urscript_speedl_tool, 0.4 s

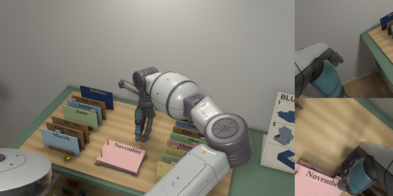R -25 904 927, -21 72 -66, 34 69 64, 14, tips 21 41 153, 34 75 155, 9 75 155. L -710 743 993, 0 100 0, -21 0 -98, 119, tips 21 13 152, 30 -130 154, 6 -130 154. Base. Camera 985, 0 61 80, 100 -1 0

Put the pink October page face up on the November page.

speedl(in_tool([-0.135, -0.101, -0.131, -0.72, 0.05, -0.07]), a=5) # right
rq_move(225) # right
set_thumb([0.000, 0.000, 0.000]) # right
set_index([0.000, 0.000, 0.000]) # right
set_middle([0.000, 0.000, 0.000]) # right
speedl(in_tool([0.000, 0.000, 0.000, 0.00, 0.00, 0.00]), a=5) # left
rq_move(0) # left
set_thumb([0.000, 0.000, 0.000]) # left
set_index([0.000, 0.000, 0.000]) # left
set_middle([0.000, 0.000, 0.000]) # left
set_base([0.000, 0.000, 0.000])
